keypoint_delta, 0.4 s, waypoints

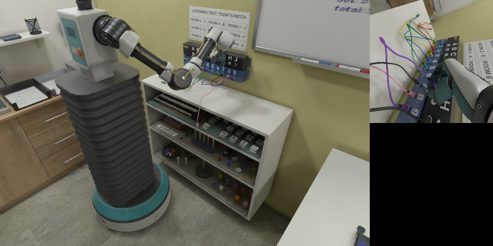R 193 516 1296, 41 84 35, -70 5 71, 1, tips 19 35 106, 19 56 107, 7 46 62, -10 43 56, -22 42 50. Base. Camera 1549, -2 58 81, 100 3 0

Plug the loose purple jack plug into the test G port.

R497498496495501502502501496t499509495i502491494m500500499r499501499l501499500 B500500500
